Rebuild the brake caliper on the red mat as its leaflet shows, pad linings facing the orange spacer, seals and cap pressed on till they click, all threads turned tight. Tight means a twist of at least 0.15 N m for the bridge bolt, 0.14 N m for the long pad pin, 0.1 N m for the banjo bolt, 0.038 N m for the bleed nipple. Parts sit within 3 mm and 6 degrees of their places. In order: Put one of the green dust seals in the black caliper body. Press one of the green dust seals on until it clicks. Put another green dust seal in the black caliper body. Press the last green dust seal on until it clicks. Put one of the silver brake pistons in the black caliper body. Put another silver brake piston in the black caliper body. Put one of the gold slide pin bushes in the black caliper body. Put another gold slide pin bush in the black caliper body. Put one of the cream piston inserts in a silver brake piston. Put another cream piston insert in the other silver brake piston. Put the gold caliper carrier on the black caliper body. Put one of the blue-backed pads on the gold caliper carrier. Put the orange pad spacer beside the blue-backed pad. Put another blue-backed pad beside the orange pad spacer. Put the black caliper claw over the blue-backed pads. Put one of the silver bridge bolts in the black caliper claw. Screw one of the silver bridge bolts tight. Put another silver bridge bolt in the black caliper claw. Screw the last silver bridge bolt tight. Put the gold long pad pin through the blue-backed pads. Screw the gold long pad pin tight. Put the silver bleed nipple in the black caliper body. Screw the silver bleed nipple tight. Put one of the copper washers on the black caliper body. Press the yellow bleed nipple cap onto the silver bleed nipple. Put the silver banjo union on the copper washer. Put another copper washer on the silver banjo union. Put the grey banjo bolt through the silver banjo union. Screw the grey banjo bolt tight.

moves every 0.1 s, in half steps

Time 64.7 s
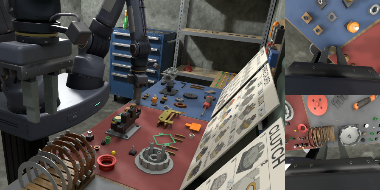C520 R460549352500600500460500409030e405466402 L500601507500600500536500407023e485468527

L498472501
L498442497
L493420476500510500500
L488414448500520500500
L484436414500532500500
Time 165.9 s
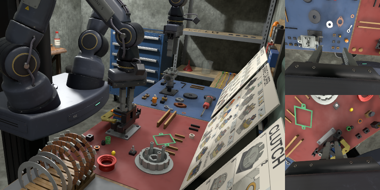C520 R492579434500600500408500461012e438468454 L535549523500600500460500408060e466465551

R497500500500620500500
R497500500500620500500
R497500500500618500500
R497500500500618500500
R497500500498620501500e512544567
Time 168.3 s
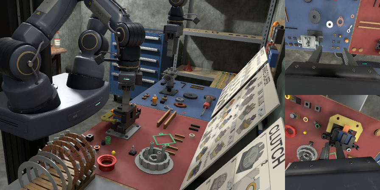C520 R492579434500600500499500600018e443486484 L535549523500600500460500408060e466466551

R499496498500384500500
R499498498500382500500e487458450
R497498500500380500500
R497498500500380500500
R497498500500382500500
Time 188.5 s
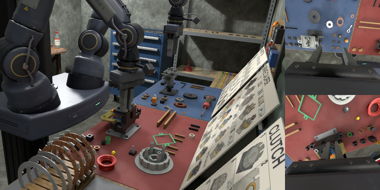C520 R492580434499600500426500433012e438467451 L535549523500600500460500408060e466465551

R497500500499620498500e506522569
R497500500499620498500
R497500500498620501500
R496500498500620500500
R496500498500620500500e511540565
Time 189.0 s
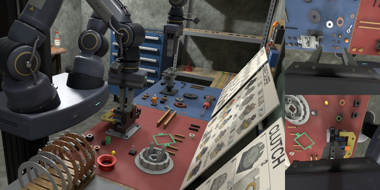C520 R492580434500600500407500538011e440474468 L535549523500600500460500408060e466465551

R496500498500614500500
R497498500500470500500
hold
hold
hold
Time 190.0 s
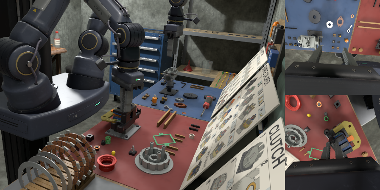C520 R492579434500600501441500581013e442480477 L535549523500600500460500408060e466465551

R497500500500620500500
R499500498499610498500e514550549
R499500498500568500500
R499500498500526500500
hold
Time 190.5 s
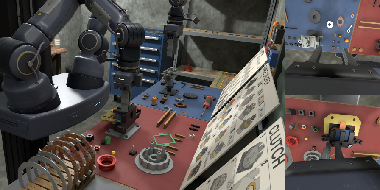C520 R492579434500600501523499597012e444489486 L535549523500600500460500408060e466465551

hold
R498500497499500498510
R498500497500500500506
R498500497500500500500
hold
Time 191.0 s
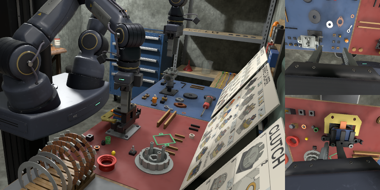C520 R492580433500600500524500597022e444489486 L535549523500600500460500408060e466465551

hold
hold
R497498500
R497488500
R497476500
R497472500
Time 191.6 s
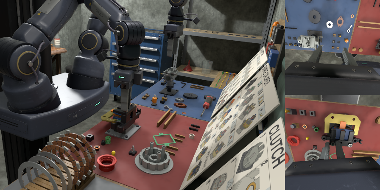C520 R492577434500600500524500597018e443488486 L535549523500600500460500408060e466465551

R497474500
R497484500
hold
hold
hold
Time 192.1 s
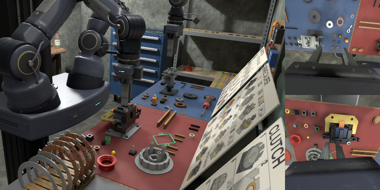C520 R492574434500600500523500597018e442487486 L535549523500600500460500408060e466465551

R485502489500466500504
R471508476500432500500
R461510469500410500500
R457512466500400500500e482450442
R457512466500394500500
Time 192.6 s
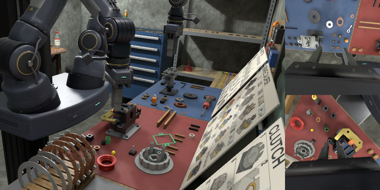C520 R484577427500600500453500588022e438477476 L535549523500600500460500408060e466465551

R456512465500394500500
R456512465500394500500
R456512465500392500500
R456512465500394500500
R456512465497394500500
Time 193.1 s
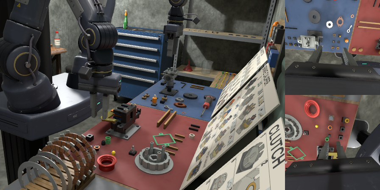C520 R473580417500600500400500509022e432465452 L535549523500600500460500408060e466465551

R456512465497392500500
R456512465500394500500
R456512465501394502500
R460512467498398501500
R463510472498410501500
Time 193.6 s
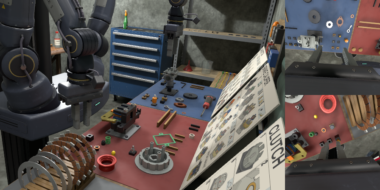C520 R462584408500600500437500422022e422461429 L535549523500600500460500408060e466465551

R468508476500424500500
R481504487500456500500
hold
hold
hold
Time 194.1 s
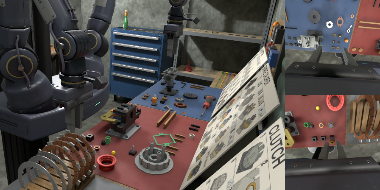C520 R459585406500600500461500408022e418461422 L535549523500600500460500408060e466465551

R498510501
R497522502
R496528501
R497524502
R498512501
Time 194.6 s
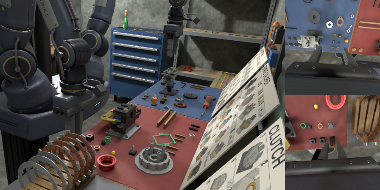C520 R459590406500600500460500408022e426462422 L535549523500600500460500408060e466465551

hold
hold
R497500500500500500485
hold
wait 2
R498498501
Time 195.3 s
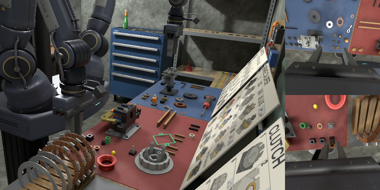C520 R459591406500600500460500408022e427462422 L535549523500600500460500408060e466465551

hold
hold
hold
hold
hold
R497472500e465492510
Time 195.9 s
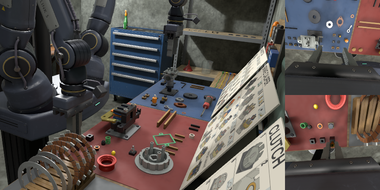C520 R459590406499600500460500408012e426462422 L535549523500600500460500408060e466465551

R501442502499496498500
R507420510499474498500
R514416517500446500500
R523438526501420502500
R531464530500402503500
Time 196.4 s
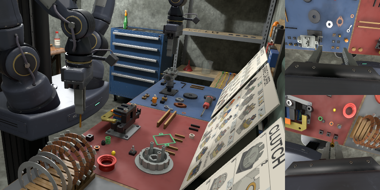C520 R463572410500600500505500400012e404462416 L535549523500600500460500408060e466465551

R534480535498392501500
R535486536500388500500
R533488533500392500500e527496518
R533486533500392500500e526496516
R534486535500390500500e525498512
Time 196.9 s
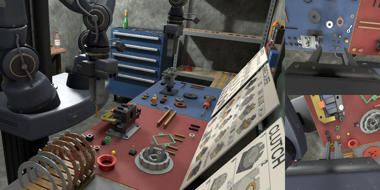C520 R473568420500600499588500453012e411461420 L535549523500600500460500408060e466465551

R535486536502390499500e525500507
R534486535502390499500e523500506
R533488533500392500500e525500504
R533490533500390500500e528502505
R534490535500390500500e528504505
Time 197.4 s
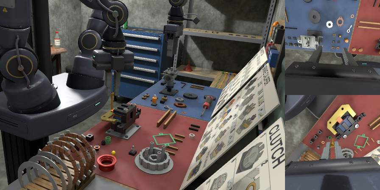C520 R483565429500600500586500552012e418461422 L535549523500600500460500408060e466465551

R534492535502392499500e529504504
R533494533500390500500e534504503
R533496533500390500500e536504502
R531500534500392500500e536508502
R525510529502414499500e534510493
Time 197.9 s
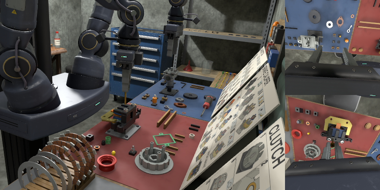C520 R492565438500600499503501600012e428462423 L535550523500600500460500408060e466465551

R519518521502436499500e535512480
R509512509502466499500e522508482
R501504502e509504491
hold
R497498500499500498500
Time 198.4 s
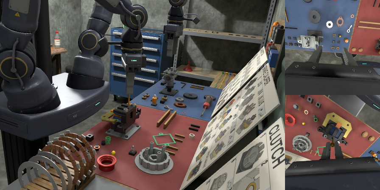C520 R494567440500600500481500598012e432464420 L535549523500600500460500408060e466465551

hold
R497500500500500500500
hold
R499504498
R499508498497500500500
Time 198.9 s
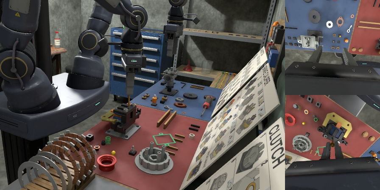C520 R494567440500600500481500598012e433464420 L535549523500600500460500408060e466465551

R497508500e509504496
R497506500e508504490
R497504500e506504491
R497506500e508504494
R497510500e508504494
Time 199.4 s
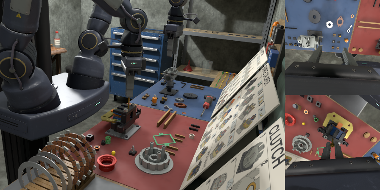C520 R494570440500600499481501598012e434465419 L535549523500600500460500408060e466465551

R498512501e509504496
R497510500e508504497
R497510500e508504497
R497510500e509504496
R497510500e509504496
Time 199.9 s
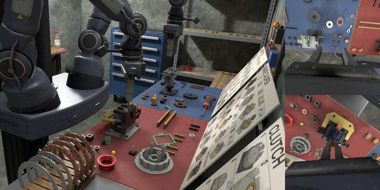C520 R494573440500600499481501598012e436466418 L535549523500600500460500408060e466465551

R497510500e509504499
R497510500e509504499
R500510500e509504496
R500510500e509506496
R497510500e508504497
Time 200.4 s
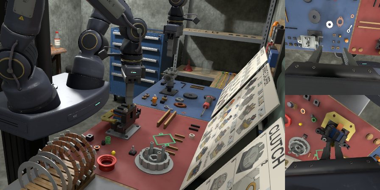C520 R494576440500600499481501598012e439467417 L535549523500600500460500408060e466465551

R497510500e508504497
R497510500e510504498
R497510500e509504496
R497506500
hold
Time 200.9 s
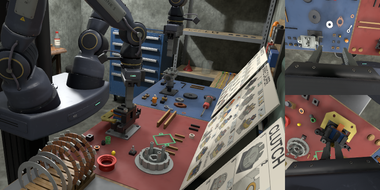C520 R494579440501600499481501598012e441468416 L535549523500600500460500408060e466465551

hold
hold
hold
hold
R497500500500550500500
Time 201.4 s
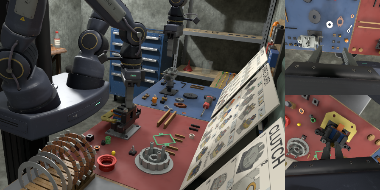C520 R494579440501600499485501599012e441468416 L535549523500600500460500408060e466465551

R497500500500600500500
R497500500500618500500
R496500501500620500500
R496500501500620500500e497494538
R496500501500620500500
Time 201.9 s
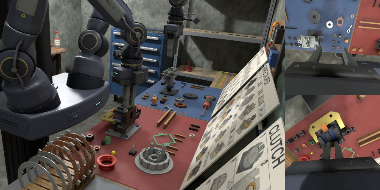C520 R494579440499600499581501558012e440466424 L535549523500600500460500408060e466465551

R496500501500618500500
R496500501500622500500e497498541
R496500501501620502500
R496500501500620500500
R496500501500620500500e499498547
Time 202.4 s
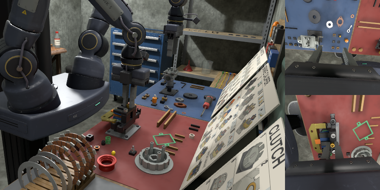C520 R494579440499600500588501452012e439465434 L535549523500600500460500408060e466465551

R496500501500620500500
R496500501500620500500
R497500500501620502500e499506552
R497500500501618502500
R497500500500612500500
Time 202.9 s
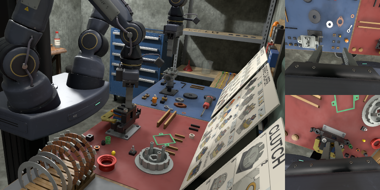C520 R494579440500600501506501400012e438466447 L535549523500600500460500408060e466465551

R497500500500586500500
R497500500500556500500
R497500500500542500500
R497500500500540500500e499508527
R497500500500540500500
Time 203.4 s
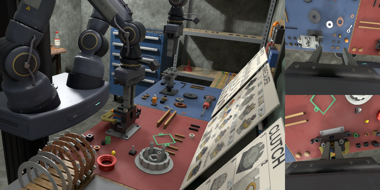C520 R494579440501600501446501416012e438468455 L535550523500600500460500408060e466465551

R497500500500544500500
R497500500500572500500
R497500500500602500500
R497500500499616498500e502530569
R497500500499620498500
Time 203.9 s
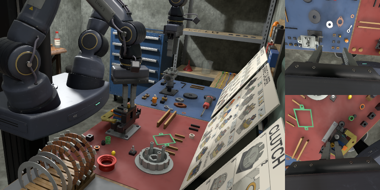C520 R494579440501600500404501472012e437472468 L535549523500600500460500408060e466465551

R497500500500618500500
R497500500500618500500e507544563
R496500498500618500500
R496500498500620500500
R496500498500618500500e512552555
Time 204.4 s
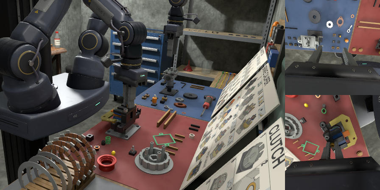C520 R494579440501600499442501581012e439483484 L535549523500600500460500408060e466465551

R496500498500622500500
R496500498498618501500
R496500498498612501500
R496500498500572500500
hold
